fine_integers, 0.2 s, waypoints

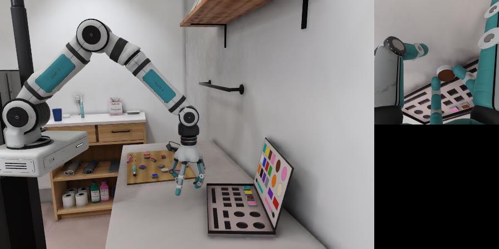R 604 101 58, -1 0 -100, 100 6 -1, 56, tips 0 -35 145, 103 -33 138, 23 29 146, -22 29 146, -103 -34 138. Base. Camera 717 -851 474, -12 97 -20, 99 12 -2
60372,10148,5800,-21456,-22849,33,5632,0,-3462,14539,10302,-3340,13764,2320,2941,14599,-2235,2872,14605,-10314,-3352,13753,0,0,0

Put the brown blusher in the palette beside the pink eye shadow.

64847,7258,5793,-21513,-22887,6,5400,0,-3451,14539,10636,-3469,13420,2127,2883,14569,-2013,2825,14571,-10738,-3481,13339,1,0,-1
